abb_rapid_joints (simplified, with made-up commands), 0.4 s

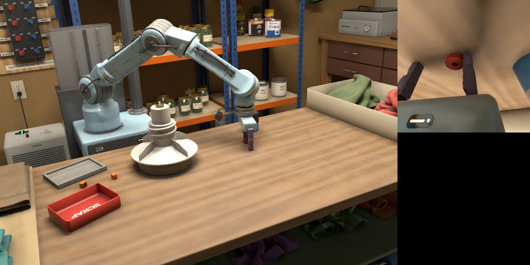R joints -29 55 20 74 -37 63 -34, 544 403 13, 1 1 -100, -94 34 0, 72. Torso joints 449. Base. Camera 1591 -224 521, -86 37 -37, 42 91 -6
MoveAbsJ [-29.3,54.7,19.6,74.3,-36.8,63.0,-34.3], v10, fine, tool0;
g_MoveTo 72.0;
Set_torso [448.5];
Set_base [0.0,0.0,0.0];

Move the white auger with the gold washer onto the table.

MoveAbsJ [-29.5,52.7,19.7,74.9,-36.7,64.6,-34.5], v50, fine, tool0;
Set_base [0.0,0.2,0.0];
